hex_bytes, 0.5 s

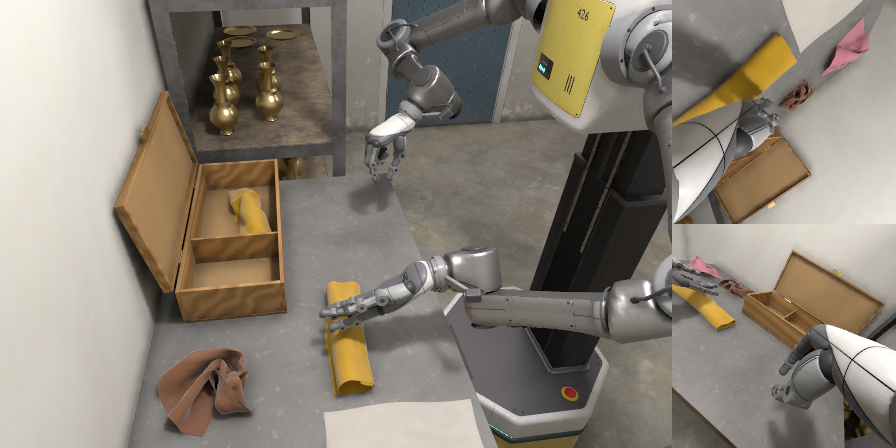R 109 610 975, -6 98 -20, -93 -13 -33, 8, tips 16 33 134, 16 68 136, 7 47 80, -11 43 71. L 22 574 586, -85 -52 -7, 51 -86 9, 32, tips 30 -105 101, 29 -155 105, 6 -150 124, -19 -157 105. Base. Camera 742, 0 61 79, 100 0 0

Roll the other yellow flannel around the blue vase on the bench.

800800800800800800ECA8008008008008008008008008008008008007F37BC6AB800800800B11800800800800800800800800800800800800800800800
